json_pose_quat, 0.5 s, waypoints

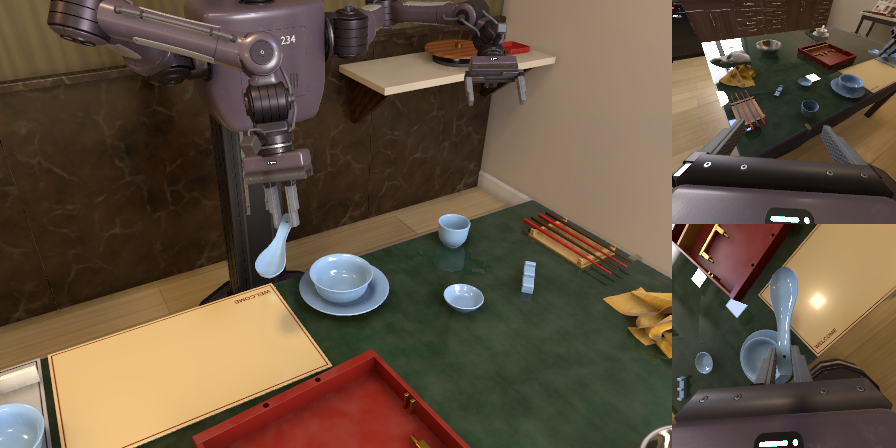R 512 -151 182, 35 -4 -93, -63 -75 -20, 20. L 350 481 250, 74 -46 -50, -54 -84 -3, 110. Base. Camera 1293 -482 695, -74 41 -53, 48 87 0
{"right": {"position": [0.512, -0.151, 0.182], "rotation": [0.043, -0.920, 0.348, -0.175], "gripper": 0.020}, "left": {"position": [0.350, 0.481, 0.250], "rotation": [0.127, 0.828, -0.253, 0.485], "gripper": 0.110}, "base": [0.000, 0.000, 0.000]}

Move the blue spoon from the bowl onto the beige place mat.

{"right": {"position": [0.535, -0.348, 0.207], "rotation": [-0.045, -0.972, 0.137, -0.188], "gripper": 0.010}, "left": {"position": [0.350, 0.480, 0.250], "rotation": [0.127, 0.828, -0.253, 0.484]}}
